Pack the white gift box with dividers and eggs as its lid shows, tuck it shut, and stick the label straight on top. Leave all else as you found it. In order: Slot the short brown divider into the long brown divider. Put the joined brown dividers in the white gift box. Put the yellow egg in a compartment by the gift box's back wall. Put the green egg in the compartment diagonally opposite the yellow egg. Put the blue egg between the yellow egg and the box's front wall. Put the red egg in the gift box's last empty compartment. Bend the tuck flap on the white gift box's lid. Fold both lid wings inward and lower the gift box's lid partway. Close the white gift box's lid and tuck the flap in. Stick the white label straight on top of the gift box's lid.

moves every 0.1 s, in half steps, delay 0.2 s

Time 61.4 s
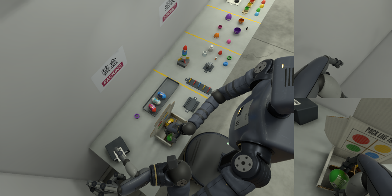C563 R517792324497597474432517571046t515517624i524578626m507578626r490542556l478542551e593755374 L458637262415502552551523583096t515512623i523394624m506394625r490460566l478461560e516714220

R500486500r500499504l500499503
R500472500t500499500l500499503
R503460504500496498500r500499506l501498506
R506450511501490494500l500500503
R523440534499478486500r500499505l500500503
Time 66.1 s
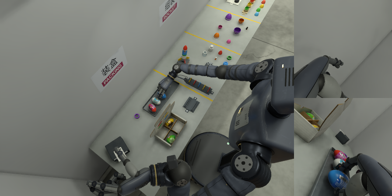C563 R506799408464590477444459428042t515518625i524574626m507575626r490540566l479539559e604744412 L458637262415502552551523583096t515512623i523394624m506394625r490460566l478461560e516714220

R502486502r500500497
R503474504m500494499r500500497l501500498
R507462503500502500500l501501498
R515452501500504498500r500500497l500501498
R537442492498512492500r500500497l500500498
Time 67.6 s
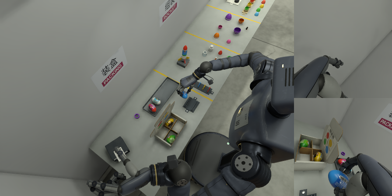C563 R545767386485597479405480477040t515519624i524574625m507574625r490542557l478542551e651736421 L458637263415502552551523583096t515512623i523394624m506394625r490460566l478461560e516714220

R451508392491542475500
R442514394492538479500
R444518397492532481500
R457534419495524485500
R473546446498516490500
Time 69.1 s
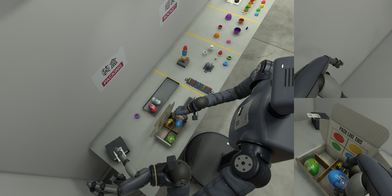C563 R531786347490594469405501532040t515519624i524574625m507574625r490542556l478542551e633761383 L458637263415502552551523583096t515512623i523394624m506394625r490460566l478461560e516714220

R500516500
hold
hold
hold
R500500500
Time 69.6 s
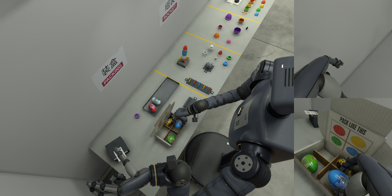C563 R531792347488594469406499533040t515519624i524574625m507574625r490542556l478542551e635761382 L458637262415502552551523583096t515512623i523394624m506394625r490460566l478461560e516714220

hold
hold
hold
hold
hold
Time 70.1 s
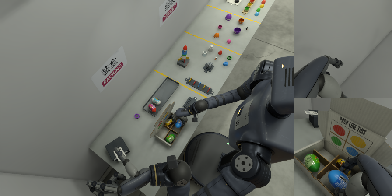C563 R531792347488594469406499533040t515519624i524574625m507574625r490542556l478542551e635761382 L458637262415502552551523583096t515512623i523394624m506394625r490460566l478461560e516714220

hold
hold
hold
hold
hold
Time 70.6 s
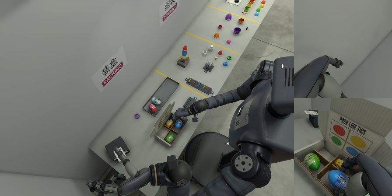C563 R531792347488594469406499533040t515519624i524574625m507574625r490542556l478542551e635761382 L458637262415502552551523583096t515512623i523394624m506394625r490460566l478461560e516714220

hold
hold
hold
hold
hold
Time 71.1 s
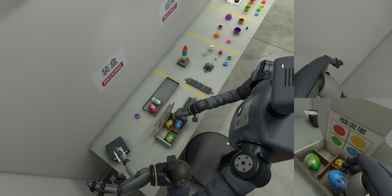C563 R531792347488594469406499533040t515519624i524574625m507574625r490542556l478542551e635761382 L458637262415502552551523583096t515512623i523394624m506394625r490460566l478461560e516714220

Rt500505499i500498500m500497499
Rt500499500i500499500m500499500
Rt500499500i500502500m500502500
Rt500498500i500503500m500503500
hold
Rm500502500
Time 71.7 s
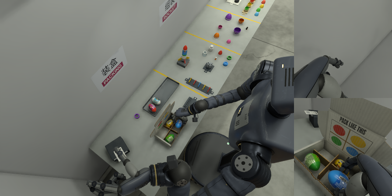C563 R531792347488594469406499533042t515517624i524575625m507575625r490542556l478542551e635761382 L458637262415502552551523583096t515512623i523394624m506394625r490460566l478461560e516714220

R500494500r500499502l500499501
R500480500
R503464504500498500500
R508452509500496500500r500500502l501499505
R522448528502492500500r500499506l501499505
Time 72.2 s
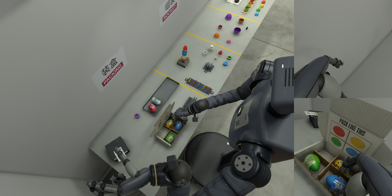C563 R531789347488594469406499533046t515516624i524577625m507577625r490541557l478541552e634761383 L458637262415502552551523583096t515512623i523394624m506394625r490460566l478461560e516714220

R545448560502484500500l501499503
R564452585504476499500r500500503l500500502
R571458598504472501500r500500502l500500502e565426630
R557466607504468501500r500500502e558406633
R532474616504466499500l500500502
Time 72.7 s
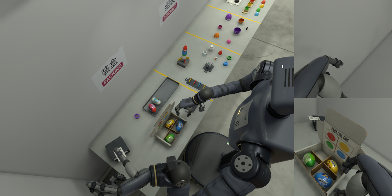C563 R542776362492595470402498519046t515516624i524577625m507577625r490540563l478540557e644751405 L458637262415502552551523583096t515512623i523394624m506394625r490460566l478461560e516714220

R491484616504466499500r500500502
R449492608506464501500
R411496585506464501500l501499501
R386500554504464501500
R375500526504464501500
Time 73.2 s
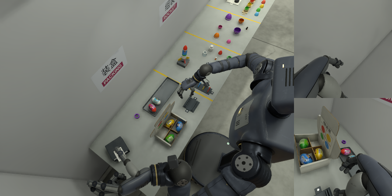C563 R541771392501597474401497486046t515516624i524577625m507577625r490540566l478540559e638733428 L458637263415502552551523583096t515512623i523394624m506394625r490460566l478461560e516714220

R369498508506464501500
R368500494508466500500
R370504484509468502500
R380512463507470503500
R395524438507472503500
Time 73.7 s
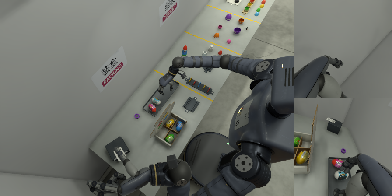C563 R506771397509598480411499454046t515516624i524577625m507577625r490540566l479539560e597733421 L458637263415502552551523583096t515512623i523394624m506394625r490460566l478461560e516714220

R423544432504478501500
R457566450504486501500
R486562472502492502500
R498532490
hold
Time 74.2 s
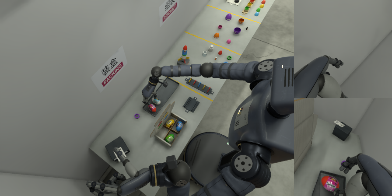C563 R485782383512598486423501436046t515516624i524577625m507577625r490540566l479539560e574730404 L458638262415502552551522583096t515512623i523394624m506394625r490460566l478461560e516714220

hold
hold
R502528498502504502500t500498500i500503500m500502500
R504552497502506502500
R505556497i500502500
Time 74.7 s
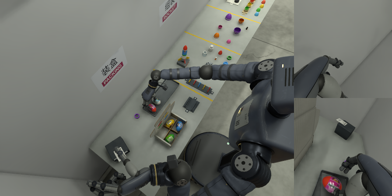C563 R485784382511598486423500436046t515516624i524577625m507577625r490540566l479539560e575731403 L458637262415502552551523583096t515512623i523394624m506394625r490460566l478461560e516714220

R504546497500502500500
R504538497500502500500
R502528500
R500514500
R500504500
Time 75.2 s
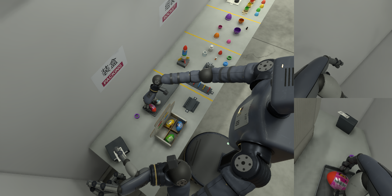C563 R486798382511599487421500438050t515515624i524579625m507579625r490540566l479539560e574733399 L458637263415502552551523583096t515512623i523394624m506394625r490460566l478461560e516714220

hold
hold
Rt500506500i500495500m499495500
hold
Ri500495500m500495500
R502500500t500499500i500495500m500499500
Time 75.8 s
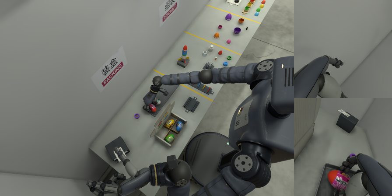C563 R486799381511599487421500438045t515517624i524577625m506577626r490540566l479539560e574733399 L458637262415502552551523583096t515512623i523394624m506394625r490460566l478461560e516714220

Rt500502500i500499500m500498499
Rt501507499i499498500m500496499r500500498l500500498
R500500500t501512498i499497499m500495498r500500497
Rm500496499l501500497
R498492500t500511498i500495499m500495499r500500497
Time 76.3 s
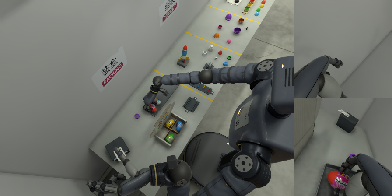C563 R486799381511599487421500438042t515518624i524574626m506575625r490540565l479539559e574734399 L458637262415502552551523583096t515512623i523394624m506394625r490460566l478461560e516714220

R498480500m500494499r500500497l501501497
R498464502500502500500
R500454502498504502500r500500497l500500498
R500434502496510503500l500500498
R501408504495518503500t501510499r499500497l500500498
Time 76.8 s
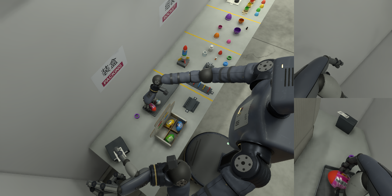C563 R485793382510599487421500439040t515519624i524574625m506575625r491540561l479540555e576733402 L458637262415502552551523583096t515512623i523394624m506394625r490460566l478461560e516714220

R501388504493526507500
R502380502491534508500r500501498l500501498
R506376499489538508500e533490540
R507374494490540510500
R512380481490542510500r499501499l500501499
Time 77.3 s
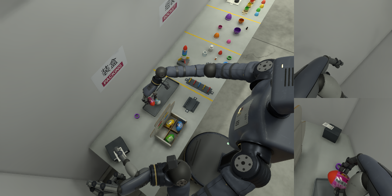C563 R485765382500598480409492460041t515519624i524574625m506575625r490540557l479540552e585732413 L458637263415502552551523583096t515512623i523394624m506394625r490460566l478461560e516714220

R523388461488546511500
R534406436488548511500
R545430411488548511500m500495499r500502499
R554454397486548513500
R557476388486548513500
